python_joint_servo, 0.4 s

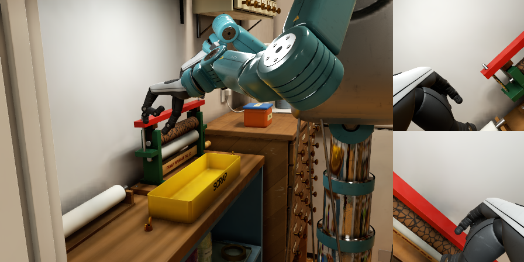R joints 33 11 -44 107 3 -97 47, 467 -71 256, 0 0 -100, 100 -5 0, 25, tips 15 19 124, 16 74 126, 7 44 74. L joints 4 50 -37 127 -13 -57 65, 428 242 226, 41 0 -91, -91 2 -41, 25, tips 15 -19 125, 15 -74 126, 7 -43 74. Torso joints 495. Base. Camera -28 1030 412, 40 -89 -22, -92 -40 -3
right.servo_j([0.574, 0.186, -0.763, 1.875, 0.045, -1.700, 0.818])
right.gripper.move(0.025)
right.move_thumb(0.015, 0.019, 0.124)
right.move_index(0.016, 0.074, 0.126)
right.move_middle(0.007, 0.044, 0.074)
left.servo_j([0.067, 0.879, -0.639, 2.217, -0.219, -0.989, 1.128])
left.gripper.move(0.025)
left.move_thumb(0.015, -0.019, 0.125)
left.move_index(0.015, -0.074, 0.126)
left.move_middle(0.007, -0.043, 0.074)
torso.move(0.495)
base.move(0.000, 0.000, 0.000)

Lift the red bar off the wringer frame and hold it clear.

right.servo_j([0.659, 0.108, -0.819, 1.713, 0.066, -1.625, 0.832])
right.gripper.move(0.024)
right.move_index(0.016, 0.074, 0.125)
left.servo_j([0.054, 0.791, -0.650, 2.247, -0.375, -1.016, 1.145])
left.move_thumb(0.015, -0.018, 0.125)
